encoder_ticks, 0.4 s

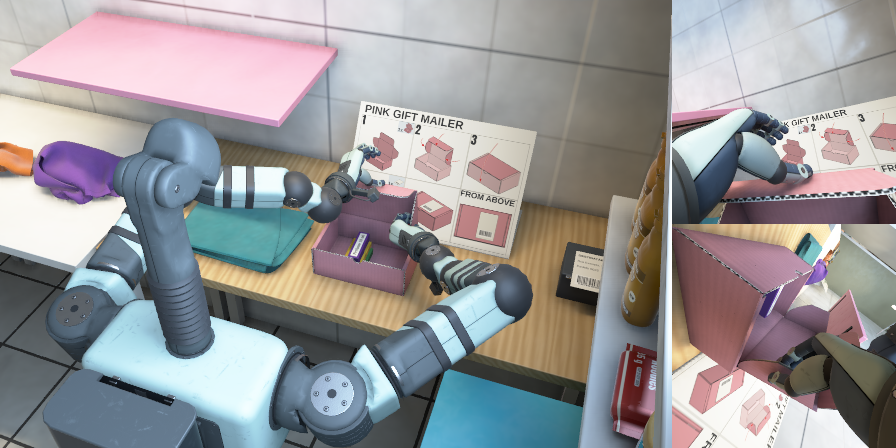R joints 110 40 35 94 -26 9 -153, 664 -156 934, 95 0 -31, 0 100 0, 0, tips 14 32 104, 18 42 105, 3 43 104, -10 43 102. L joints 104 7 74 80 32 59 -8, 687 -65 1053, 71 -42 -56, -70 -41 -58, 53, tips 16 -7 105, 18 -73 105, 4 -74 105, -10 -74 102. Torso joints 672. Base. Camera -437 -436 1920, 70 29 -65, 36 -93 -3
3305,2504,2441,3118,1757,2150,304,0,14,32,104,18,42,105,3,43,104,-10,43,102,3237,2128,2894,2961,2412,2720,1952,53,16,-7,105,18,-73,105,4,-74,105,-10,-74,102,672,0,0,2048

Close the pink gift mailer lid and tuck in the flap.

3305,2505,2442,3115,1757,2149,307,0,16,58,90,16,27,97,4,38,101,-10,37,100,3237,2155,2908,2909,2416,2492,1910,60,8,-1,103,18,-73,105,4,-73,105,-10,-73,102,672,0,0,2048
